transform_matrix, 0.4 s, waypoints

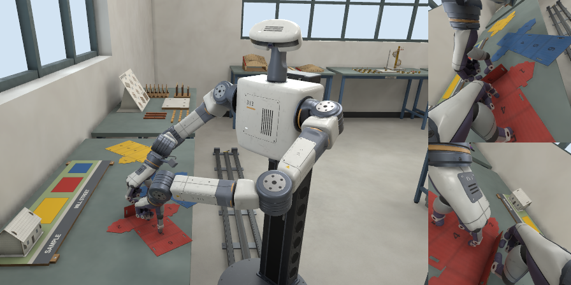R 519 -212 44, 5 0 -100, 99 -11 5, 4, tips 19 33 106, 18 61 107, 6 43 75, -10 40 66, -21 39 59. L 529 -106 15, 0 0 -100, 11 99 0, 47, tips 14 -5 123, 15 -90 124, 6 -43 75, -10 -40 66, -21 -39 60. Base. Camera 1037 708 673, -65 -67 -36, -72 69 2
right matrix: 0.112 0.992 0.050 0.519 0.994 -0.112 -0.003 -0.212 0.003 0.050 -0.999 0.044; gripper: 0.004; thumb: 0.019 0.033 0.106; index: 0.018 0.061 0.107; middle: 0.006 0.043 0.075; ring: -0.010 0.040 0.066; little: -0.021 0.039 0.059
left matrix: -0.994 0.106 0.004 0.529 0.106 0.994 0.000 -0.106 -0.004 0.000 -1.000 0.015; gripper: 0.047; thumb: 0.014 -0.005 0.123; index: 0.015 -0.090 0.124; middle: 0.006 -0.043 0.075; ring: -0.010 -0.040 0.066; little: -0.021 -0.039 0.060
base: 0.000 0.000 0.000

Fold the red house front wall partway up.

right matrix: 0.000 0.999 0.045 0.514 1.000 0.000 0.001 -0.202 0.001 0.045 -0.999 0.054; gripper: 0.005; thumb: 0.021 0.032 0.108; index: 0.018 0.061 0.109; middle: 0.006 0.043 0.074; ring: -0.010 0.041 0.066; little: -0.021 0.039 0.060
left matrix: -0.994 0.112 -0.002 0.529 0.112 0.994 0.003 -0.106 0.003 0.002 -1.000 0.007; thumb: 0.011 -0.005 0.124; index: 0.016 -0.092 0.124; little: -0.021 -0.039 0.059
